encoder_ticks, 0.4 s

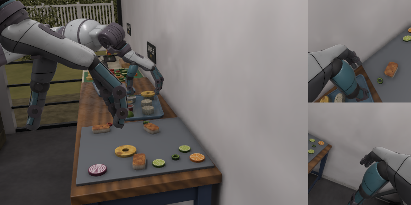R joints 115 73 -46 128 81 -98 50, 582 -329 312, 1 0 -100, 100 0 1, 119, tips 21 -14 152, 30 130 154, 6 130 155. L joints 140 71 -103 114 71 -65 46, 731 358 146, 0 2 -100, -100 3 0, 82, tips 22 -7 153, 34 -110 155, 9 -109 154. Torso joints 372. Camera 679 -805 496, 7 94 -33, 100 -9 -3
3357,2879,1521,3503,2971,937,2612,119,21,-14,152,30,130,154,6,130,155,3645,2853,879,3345,2857,1304,2575,82,22,-7,153,34,-110,155,9,-109,154,372

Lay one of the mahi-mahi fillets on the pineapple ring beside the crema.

3356,2879,1521,3503,2971,938,2612,119,21,-14,152,30,130,154,6,130,155,3638,2816,884,3351,2953,1379,2410,82,22,-7,153,34,-110,155,9,-110,154,372
